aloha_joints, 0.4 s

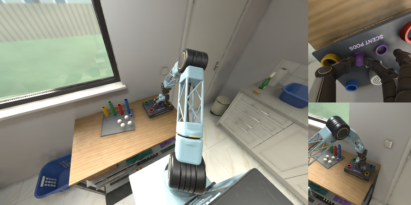R joints 36 48 16 99 -17 27 -76, 731 -285 102, 16 0 -99, 42 91 6, 16, tips 0 -21 174, 30 95 176, 0 18 177, -30 95 176. Torso joints 582. Base. Camera 12 168 938, 65 -31 -69, -43 -90 0
[0.622, 0.840, 0.271, 1.723, -0.301, 0.468, -1.328, 0.10, 0.000, -0.021, 0.174, 0.030, 0.095, 0.176, 0.000, 0.018, 0.177, -0.030, 0.095, 0.176, 0.582, 0.000, 0.000, 0.000]

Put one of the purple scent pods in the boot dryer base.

[0.617, 0.864, 0.265, 1.714, -0.305, 0.458, -1.326, 0.00, 0.000, 0.010, 0.159, 0.030, 0.095, 0.176, 0.000, -0.029, 0.148, -0.030, 0.095, 0.176, 0.581, 0.000, 0.000, 0.000]
